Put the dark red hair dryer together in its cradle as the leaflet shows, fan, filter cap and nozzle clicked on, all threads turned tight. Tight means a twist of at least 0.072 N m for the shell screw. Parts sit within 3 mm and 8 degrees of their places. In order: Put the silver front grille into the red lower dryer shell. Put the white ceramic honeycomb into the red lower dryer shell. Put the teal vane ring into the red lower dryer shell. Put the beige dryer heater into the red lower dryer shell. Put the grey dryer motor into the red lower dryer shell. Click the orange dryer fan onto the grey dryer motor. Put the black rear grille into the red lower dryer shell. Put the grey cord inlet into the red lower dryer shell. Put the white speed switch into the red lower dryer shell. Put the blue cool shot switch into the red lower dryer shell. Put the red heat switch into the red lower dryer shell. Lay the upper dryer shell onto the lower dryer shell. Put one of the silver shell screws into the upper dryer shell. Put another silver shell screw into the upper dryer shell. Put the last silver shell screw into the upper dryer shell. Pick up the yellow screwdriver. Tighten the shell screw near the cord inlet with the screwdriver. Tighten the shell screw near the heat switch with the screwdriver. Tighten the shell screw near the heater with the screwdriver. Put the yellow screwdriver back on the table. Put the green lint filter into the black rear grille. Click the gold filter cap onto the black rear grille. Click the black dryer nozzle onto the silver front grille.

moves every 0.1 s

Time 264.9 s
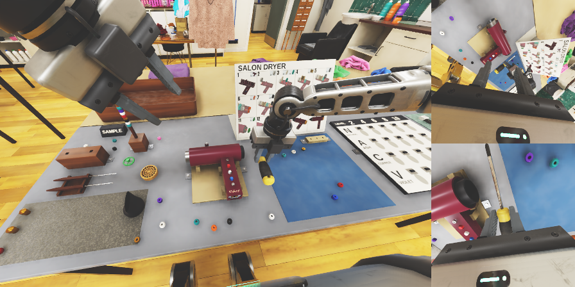C547 R536596324493600496600507500026e604521297 L479533303530587540552450569050e393490262 E492547

R460457491482514511500
R457457490480514510500
R457458490479514510500
R456461490477515509500
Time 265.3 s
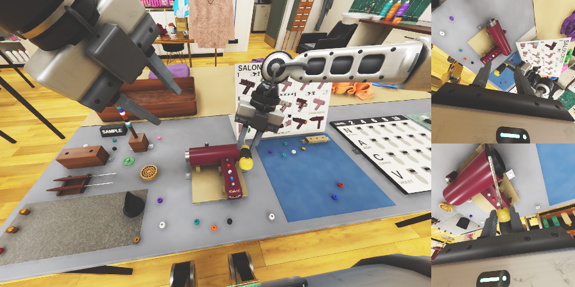C547 R518578319475592471595518475026e596517302 L479533303530587540552450569050e393490262 E492547

R455464490476515508500
R454467489475514507500
R453469489474513507500
R453472490473513506500
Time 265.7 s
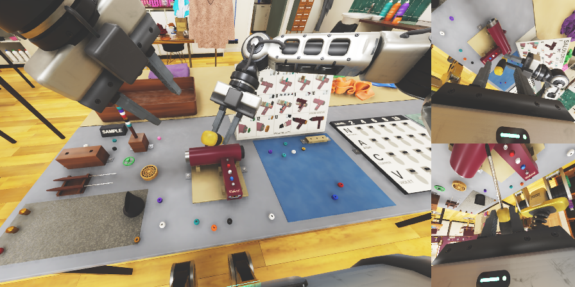C547 R499564315459573446586512451026e585518309 L479533303530587540552450569050e393490262 E492547

R456474491474511505500e473508512
R467480493479508503500e478507509
R479487495486505502500e487506505
R490494498e494502502
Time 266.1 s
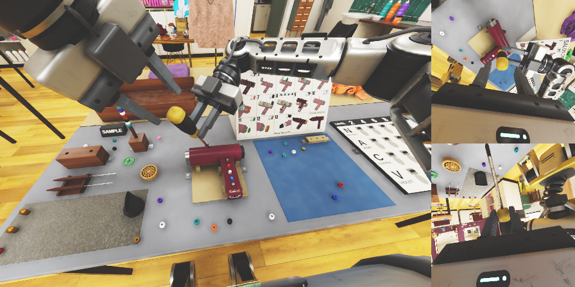C547 R486557312450555433580500440026e576521312 L479533303530587540552450569050e393490262 E492547

hold
R500500500500500500500
hold
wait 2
L502509503499501500500
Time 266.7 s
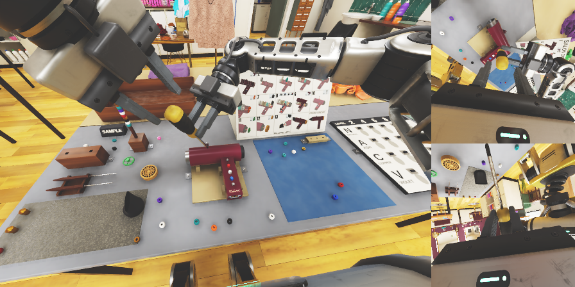C547 R486557312450555433580500440026e576521313 L479533303530587540552450569050e393490262 E492547

L505519507498501500500
L508527510
L509528512e509503514
L509528512
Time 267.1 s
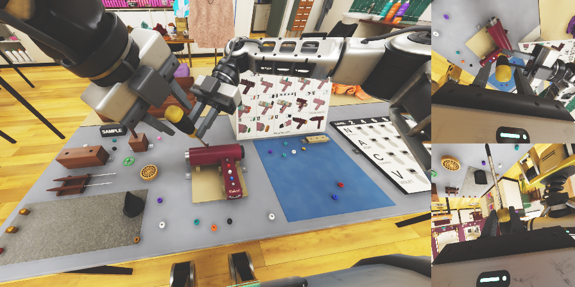C547 R486557312450555433580500440026e576521313 L483544308530587538552451570050e396492268 E492547

L509525511
L507518508
L504511504
L501505501
